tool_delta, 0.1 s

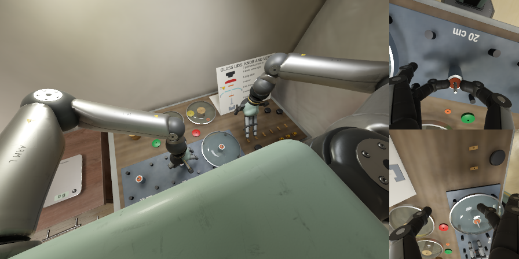R 247 576 397, -9 100 -2, 30 0 -95, 90, tips 0 -54 145, 23 101 130, 0 53 147, -23 103 129. L -66 661 194, 0 100 0, -85 0 -53, 16, tips 0 19 129, 23 -77 145, 0 -14 130, -23 -78 145. Base. Camera 733, 0 86 51, 100 0 0

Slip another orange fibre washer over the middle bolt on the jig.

R500500500500500500501t500500500i500502499m500500500r500500500 L500500501500500500485t500495497i500500500m500507497r500500500 B500500500
